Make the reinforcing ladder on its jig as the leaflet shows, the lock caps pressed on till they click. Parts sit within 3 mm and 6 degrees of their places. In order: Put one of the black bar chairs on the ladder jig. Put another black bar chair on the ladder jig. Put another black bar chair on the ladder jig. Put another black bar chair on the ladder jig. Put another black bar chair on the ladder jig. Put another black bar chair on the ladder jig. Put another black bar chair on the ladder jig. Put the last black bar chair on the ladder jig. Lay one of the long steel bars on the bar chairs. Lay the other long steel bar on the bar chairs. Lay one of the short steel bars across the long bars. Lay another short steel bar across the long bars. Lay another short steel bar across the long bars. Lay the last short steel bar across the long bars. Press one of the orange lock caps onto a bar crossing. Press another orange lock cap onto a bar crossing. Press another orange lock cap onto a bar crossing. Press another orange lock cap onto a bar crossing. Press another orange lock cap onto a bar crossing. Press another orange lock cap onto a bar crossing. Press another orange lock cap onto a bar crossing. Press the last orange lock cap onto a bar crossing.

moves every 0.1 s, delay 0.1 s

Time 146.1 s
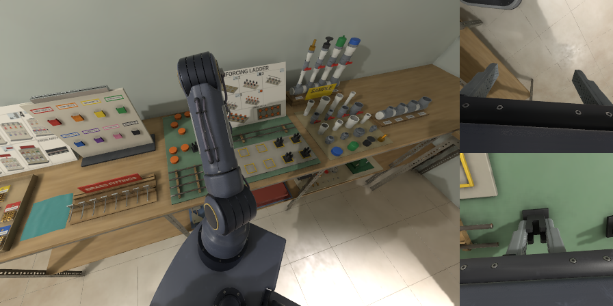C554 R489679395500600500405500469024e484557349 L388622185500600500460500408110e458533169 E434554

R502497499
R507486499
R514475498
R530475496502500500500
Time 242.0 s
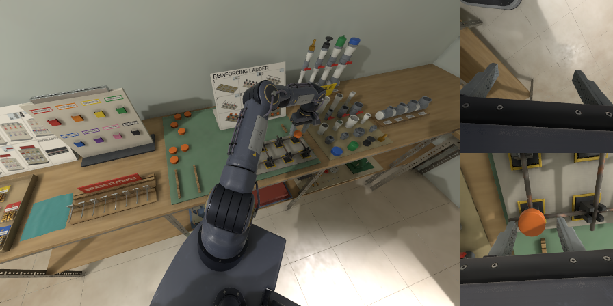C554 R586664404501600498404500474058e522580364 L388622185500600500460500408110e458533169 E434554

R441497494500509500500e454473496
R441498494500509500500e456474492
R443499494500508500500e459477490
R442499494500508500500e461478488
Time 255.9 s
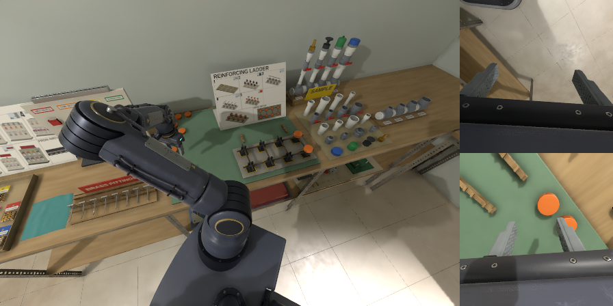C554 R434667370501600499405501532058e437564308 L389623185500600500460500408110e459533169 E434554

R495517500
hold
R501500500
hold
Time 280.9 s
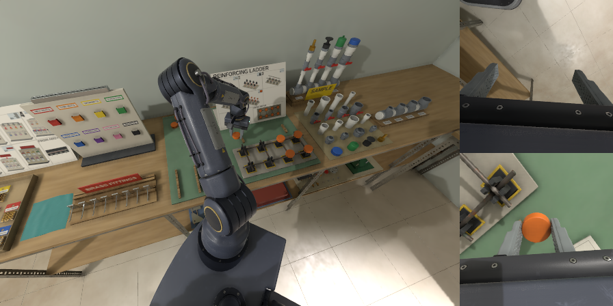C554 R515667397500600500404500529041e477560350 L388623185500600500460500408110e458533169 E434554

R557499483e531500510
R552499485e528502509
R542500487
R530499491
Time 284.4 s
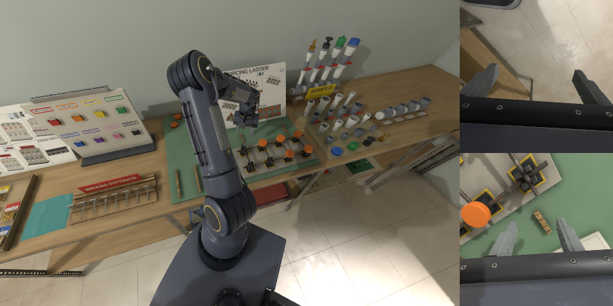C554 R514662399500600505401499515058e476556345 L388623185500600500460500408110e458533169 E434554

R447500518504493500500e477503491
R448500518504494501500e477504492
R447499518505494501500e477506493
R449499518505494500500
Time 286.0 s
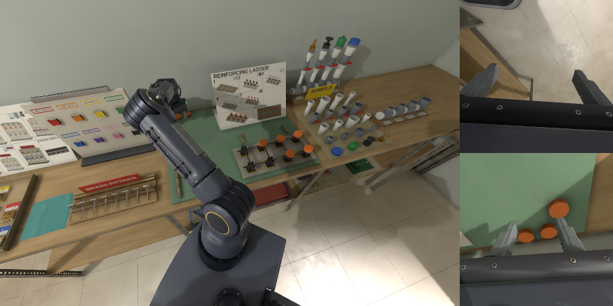C554 R427665429494596527402500479058e444583342 L389623185500600500460500408110e459533169 E434554

R477522508503496501500e494527507
R489513504502498501500
hold
R500499500
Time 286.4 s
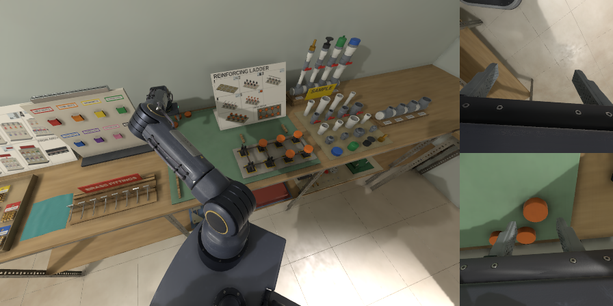C554 R419673431492595529404500474058e443590343 L389623185500600500460500408110e459533169 E434554

hold
R500500499
R501506500
R501513500
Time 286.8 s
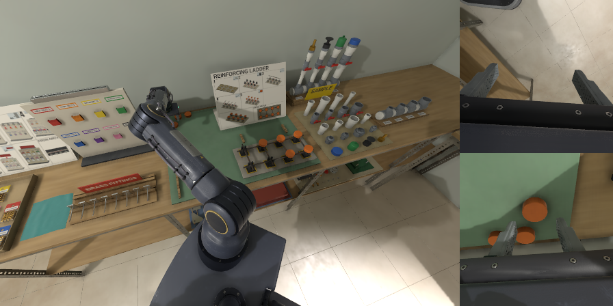C554 R419673432492595529404500474058e443590343 L389623185500600500460500408110e459533169 E434554

R501517500
R501516499
R501513499
R501510499
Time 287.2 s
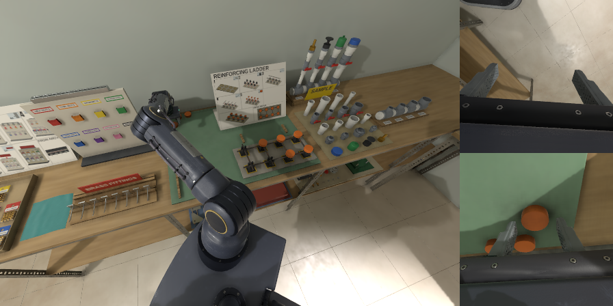C554 R419680432492595529404500474058e443594345 L389623185500600500460500408110e459533169 E434554

R501505500
R501501500501499500500
hold
R500498499500500500460
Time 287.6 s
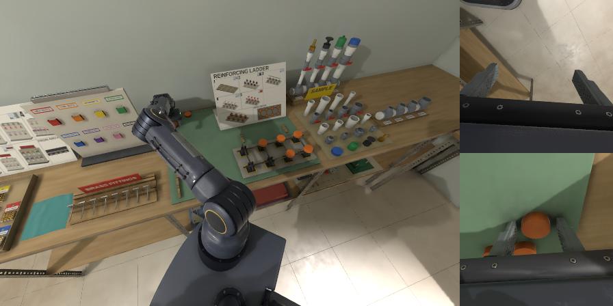C554 R419682432492595530404500473058e443595345 L389623185500600500460500408110e459533169 E434554

R501499499500500500460
R501499499500500500460
hold
R500499500500500500460
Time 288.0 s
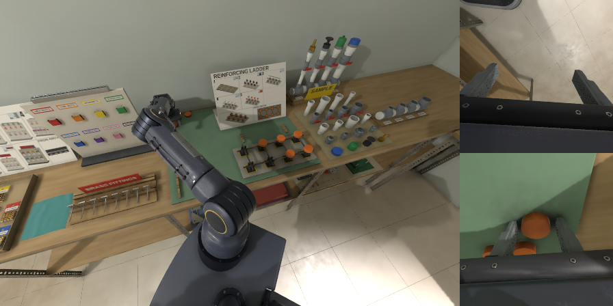C554 R419682432492595530404500473042e443595345 L389623185500600500460500408110e459533169 E434554

R501499500500500500490
R501496499500500500490
R502482499500500500490
R504467498
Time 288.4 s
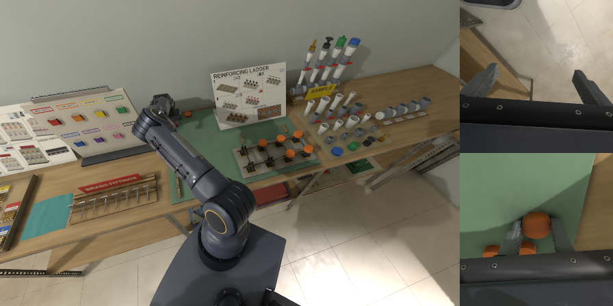C554 R419681431492595530404500473040e443593344 L389623185500600500460500408110e459533168 E434554

R515457493
R527458485
R540470479e508456482
R548485475
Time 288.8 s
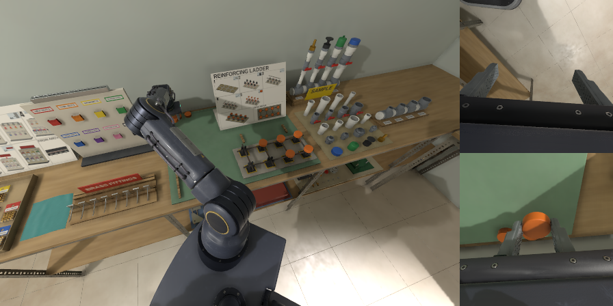C554 R426665428492595530404500473040e446576339 L389623185500600500460500408110e459533169 E434554

R552496473
R552499472
R553499472
R552499473e526472496
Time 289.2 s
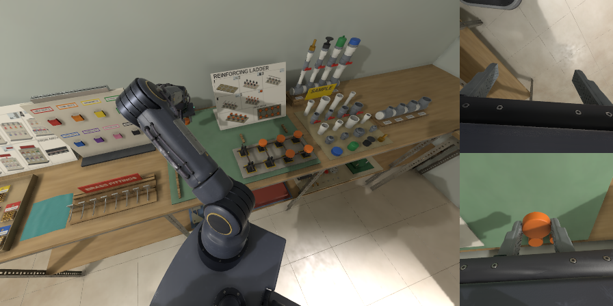C554 R447663418492595530404500473040e454561335 L389622185500600500460500408110e459533169 E434554

R553499472e529473497
R553499473e533475499
R552499473e537477500
R552500473e539479500
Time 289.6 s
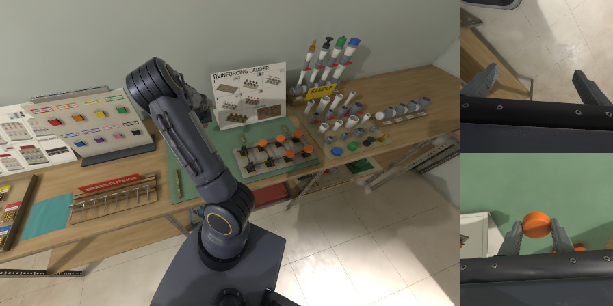C554 R469663407492595530404500473040e468550335 L388623185500600500460500408110e458533169 E434554

R552500472e541481499
R552499473e542483498
R553499473e543486496
R552499473e542488495
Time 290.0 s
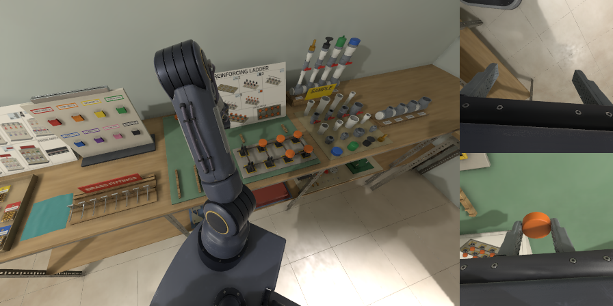C554 R490663396492595530404501473040e487543334 L388623185500600500460500408110e458533169 E434554

R552500473
R552499473
R552500473
R552500472
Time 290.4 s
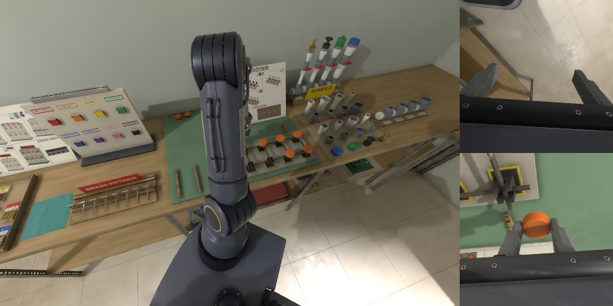C554 R511663385492595530404500473040e503539331 L388623185500600500460500408110e458533169 E434554

R552500472
R552501473
R551503474
R550505474e508511517
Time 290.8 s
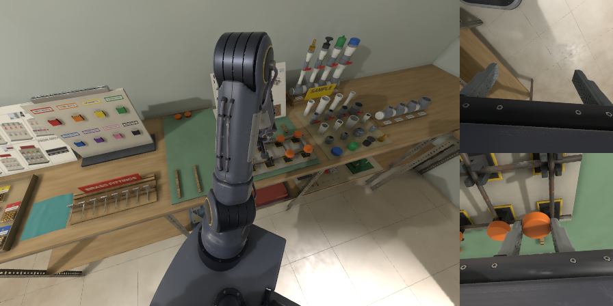C554 R533663375492595530404500473040e510540332 L388623185500600500460500408110e458533169 E434554

R543506478
R532506483
R518504490
hold
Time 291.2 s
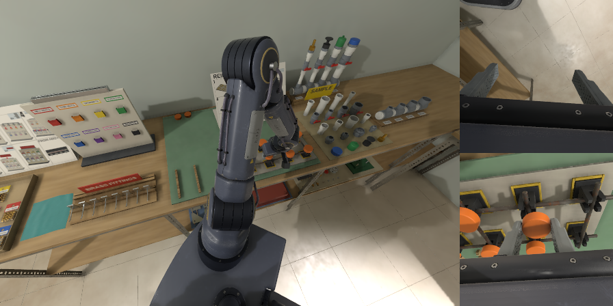C554 R549666366492595530404500473040e513545338 L388623185500600500460500408110e458533169 E434554

hold
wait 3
R500500500
hold
hold
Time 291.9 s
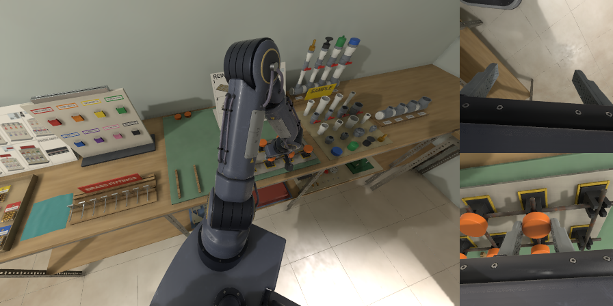C554 R550666366492595530404501473040e513545339 L388623185500600500460500408110e458533169 E434554

hold
R501503500499500500500
R502507500498500500500
R501508500
R500507499
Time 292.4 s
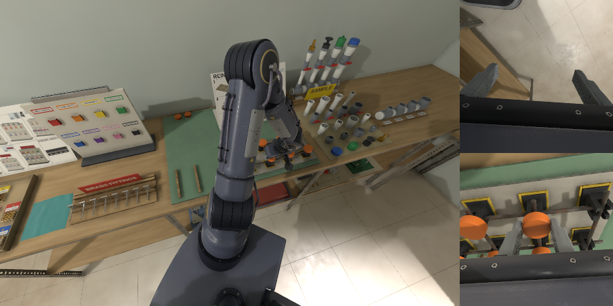C554 R550668366492596528404500473040e513547341 L388623185500600500460500408110e458533169 E434554

R500506499
R500507499
R500506499
hold
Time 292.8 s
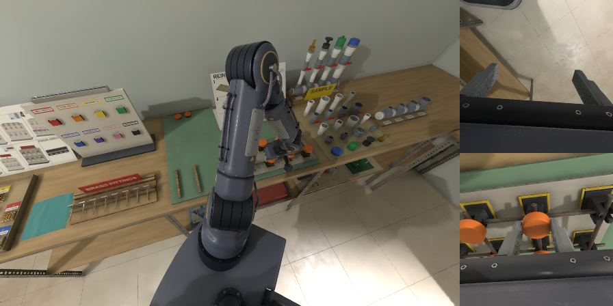C554 R551670367492595529404501473040e514548343 L388623185500600500460500408110e458533169 E434554

hold
R500502499
R500500499498500500518
hold
hold
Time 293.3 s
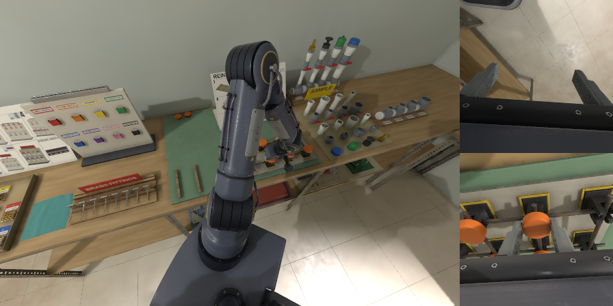C554 R550670366493596528404500473040e514547342 L388623185500600500460500408110e458533169 E434554

hold
hold
R500499499
R499496500
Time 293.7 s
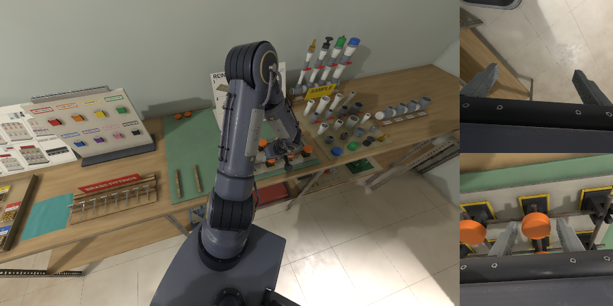C554 R550670366492596527404500473058e513548342 L388623185500600500460500408110e458533169 E434554

R494485503
R487475508
R472478518502497501500
R459489528503494502500
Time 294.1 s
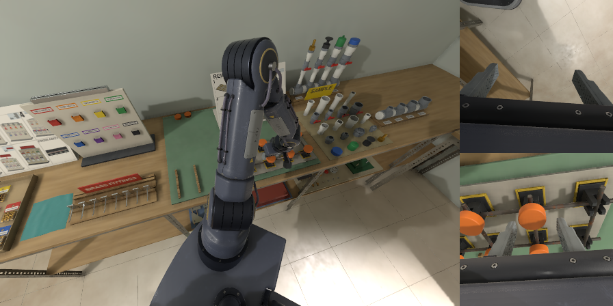C554 R547663369492596528404500473058e511541334 L388623185500600500460500408110e458533169 E434554

R451497533502492502500
R449499534502492502493
R449500533503492502500
R451500532503492502500
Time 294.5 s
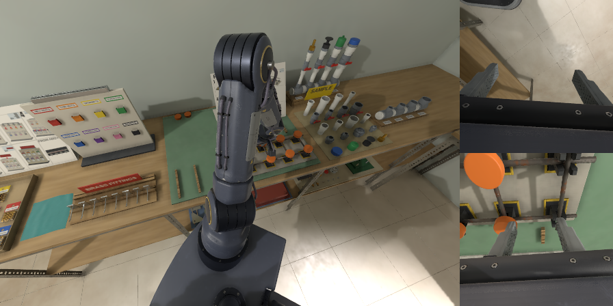C554 R526662382486595530407498463057e507540333 L388623185500600500460500408110e458533169 E434554

R451499533503492503500
R451498533503492503500
R451499532503492502500e481508511
R449499533504492502500e478509512
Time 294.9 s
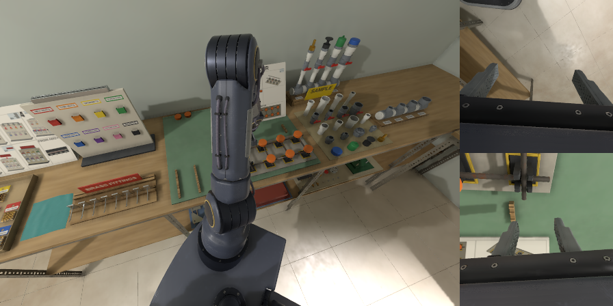C554 R506662395480593531412497452051e501543337 L388623185500600500460500408110e458533169 E434554

R450499532504492502500
R450498532503492502500
R450499532503492502500
R451499532503492503500
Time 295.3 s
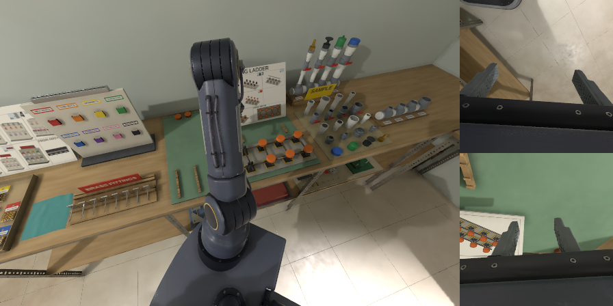C554 R485662408474591532418497442051e491548342 L388623185500600500460500408110e458533169 E434554

R451499532503492503500
R452498532503492502500
R452498531504492502500e475521512
R451498532504492502500
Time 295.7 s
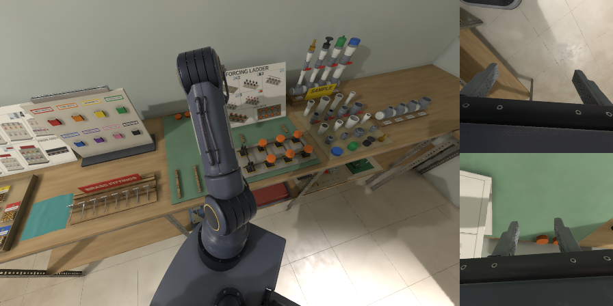C554 R464661422468589532426497433051e481556347 L388623185500600500460500408110e458533169 E434554

R452499531503493502500
R451498531503492503500
R451499532503492503500
R452501532504492502500
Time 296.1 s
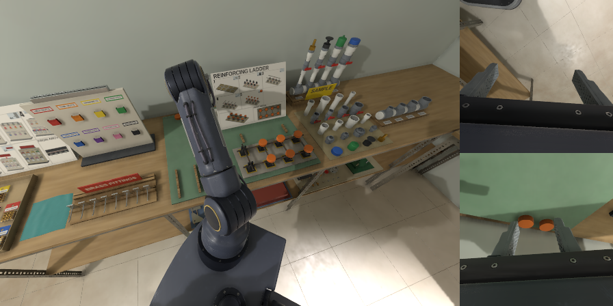C554 R443661435461586532434498425051e472567353 L388622185500600500460500408110e459533169 E434554

R455510530504492502500
R458519527503493503500
R468525521503494502500
R479523515503495502500
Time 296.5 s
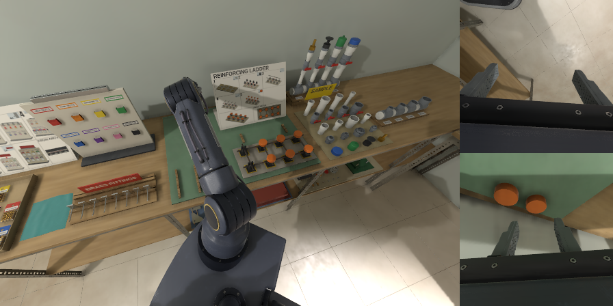C554 R424667446455584530443499418051e467586360 L389622185500600500460500408110e459533168 E434554

R490514508
hold
hold
R501499499
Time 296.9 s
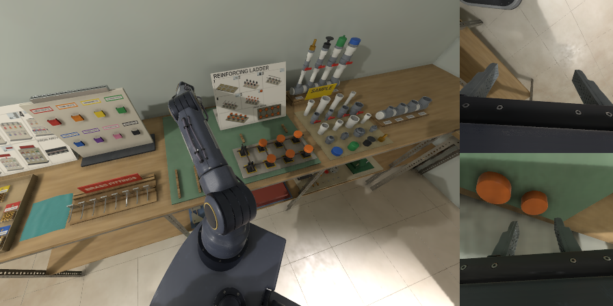C554 R420672449453583530446500416051e466592362 L389622185500600500460500408110e459533168 E434554

R500500499
R500506499
R501512499
R502517499
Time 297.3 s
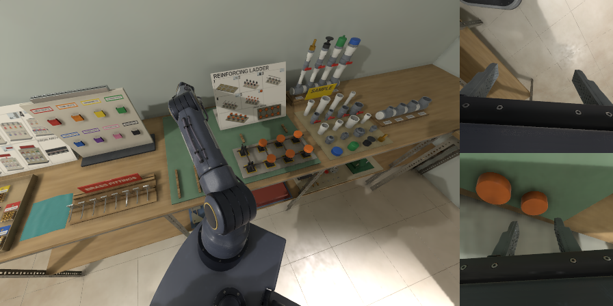C554 R420674449453583530446500416051e466594362 L389622185500600500460500408110e459533169 E434554

R501516500
R501514499
R502510499e497509501
R501504499
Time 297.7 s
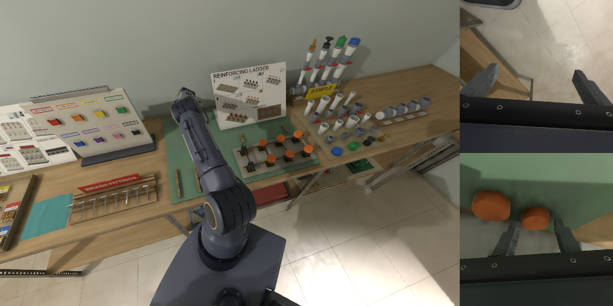C554 R420680449453583530445500416051e466598363 L389622185500600500460500408110e459532168 E434554

hold
hold
R501499499500500500460
R501499499500500500460
R501499499500500500460
